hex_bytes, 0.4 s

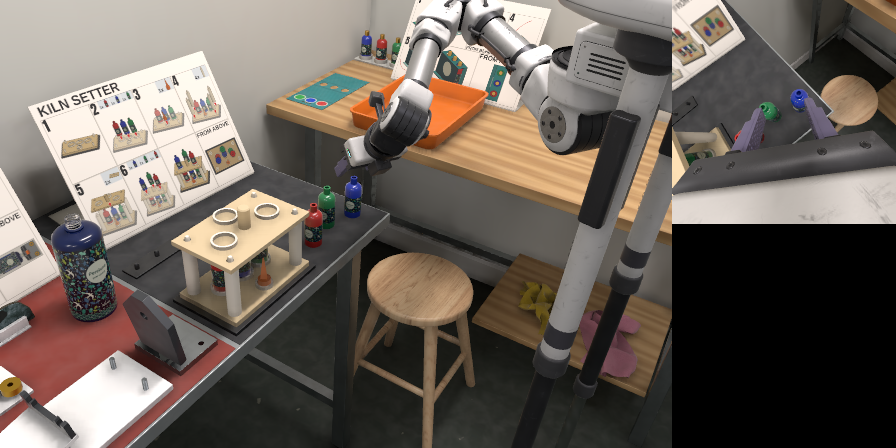R 53 615 1097, -33 73 60, 89 1 46, 56. Camera 1564, 1 57 82, 100 -3 0

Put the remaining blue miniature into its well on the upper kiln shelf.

7B78B194375E7DD8A67E8
